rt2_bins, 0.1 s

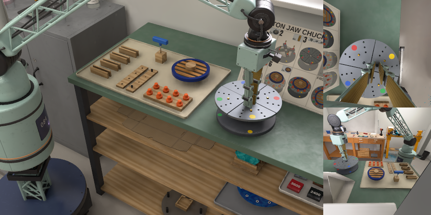R 1000 -118 120, 0 0 -100, -61 -79 0, 16. Base. Camera 778 -1314 1025, -7 78 -62, 100 6 -4

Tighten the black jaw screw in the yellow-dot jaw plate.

0 128 128 128 128 128 145 232 128 128 128
